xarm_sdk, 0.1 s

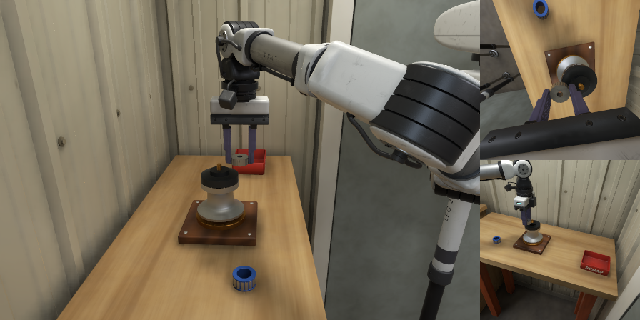R 661 -84 1016, 1 -1 -100, 100 -5 1, 35. Camera 679 551 1249, -3 -93 -35, -100 3 -1
arm.set_servo_cartesian([660.8, -83.8, 1016.3, 179.2, 0.4, 87.2])
arm.set_gripper_position(271)

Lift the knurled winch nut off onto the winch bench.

arm.set_servo_cartesian([612.7, -71.9, 997.2, 179.7, 0.4, 72.8])
arm.set_gripper_position(0)
